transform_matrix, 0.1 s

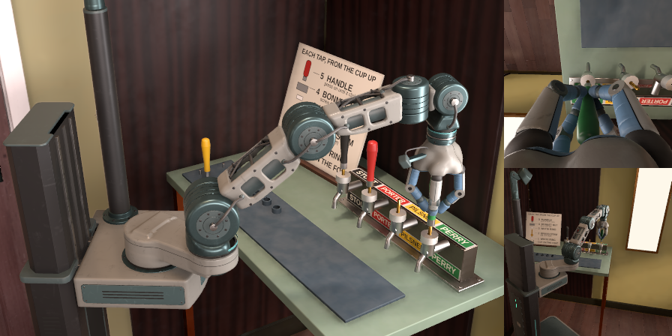R 682 12 205, 0 0 -100, 19 98 0, 11, tips 0 -15 156, 15 0 156, 0 15 157, -15 0 157. Base. Camera 382 -1356 1011, -6 88 -46, 100 6 -2
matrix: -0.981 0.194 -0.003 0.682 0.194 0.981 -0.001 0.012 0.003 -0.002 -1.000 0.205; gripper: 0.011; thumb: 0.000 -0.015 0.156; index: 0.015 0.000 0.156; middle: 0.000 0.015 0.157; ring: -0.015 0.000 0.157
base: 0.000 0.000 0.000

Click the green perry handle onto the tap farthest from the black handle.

matrix: -0.981 0.194 -0.003 0.682 0.194 0.981 -0.002 0.012 0.002 -0.002 -1.000 0.200; gripper: 0.000; thumb: 0.000 0.001 0.147; index: -0.011 0.000 0.139; middle: 0.000 -0.013 0.139; ring: 0.012 0.000 0.138
